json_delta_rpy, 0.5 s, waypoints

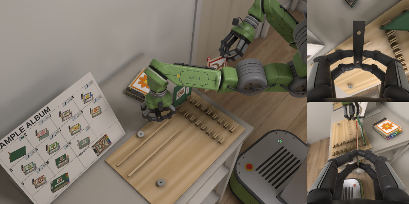R 382 210 170, -7 80 -59, 97 -8 -23, 0, tips 19 -5 145, 18 5 145, -18 6 145, -18 -5 145. L 372 569 92, 0 0 -100, -48 -88 0, 16, tips 18 16 130, 18 -16 130, -18 -16 130, -18 16 130. Base. Camera -231 1064 1236, 47 -37 -80, -63 -78 -1

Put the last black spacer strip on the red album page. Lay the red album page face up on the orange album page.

{"right": {"position": {"x": 90.0, "y": 7.0, "z": -12.5}, "rotation": {"roll": 7.3, "pitch": 14.9, "yaw": -14.0}, "thumb": {"thumb_x": 0.0, "thumb_y": 29.8, "thumb_z": -21.1}, "index": {"index_x": 0.0, "index_y": -41.2, "index_z": -33.9}, "middle": {"middle_x": 0.0, "middle_y": -41.8, "middle_z": -33.9}, "ring": {"ring_x": 0.0, "ring_y": 39.9, "ring_z": -32.9}}, "left": {"position": {"x": 62.9, "y": -0.6, "z": 29.6}, "rotation": {"roll": 0.1, "pitch": -0.2, "yaw": 21.9}, "grip": 0.01, "thumb": {"thumb_x": 0.0, "thumb_y": -4.5, "thumb_z": -2.4}, "index": {"index_x": 0.0, "index_y": 8.2, "index_z": -4.0}, "middle": {"middle_x": 0.0, "middle_y": 7.7, "middle_z": -4.3}, "ring": {"ring_x": 0.0, "ring_y": -8.4, "ring_z": -4.4}}}
